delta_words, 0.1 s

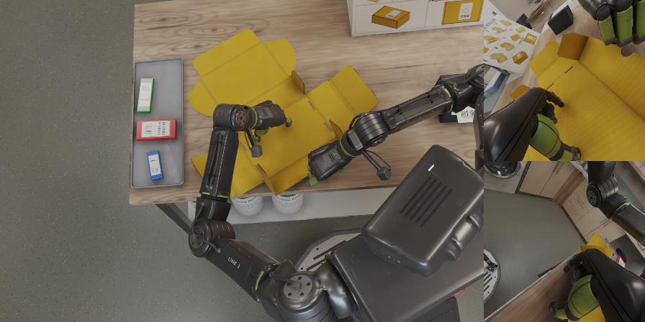R 86 1284 389, -9 99 6, -88 -5 -47, 40, tips 15 9 124, 15 84 125, 6 43 74, -10 41 66, -21 39 60. L -42 1302 528, -1 100 1, -89 0 -46, 54, tips 13 0 124, 15 -94 125, 6 -43 73, -10 -41 65, -22 -40 59. Base. Camera 2179, -9 94 32, 100 10 0

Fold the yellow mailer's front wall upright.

R left 5 up 4 away 17 ccw 2t500500500i500501500m500500500r500500500l501500500 L left 1 down 13 near 3 tipnear 1 open 1t502501500i500500500m500500499r500500500l500500500 B500500500
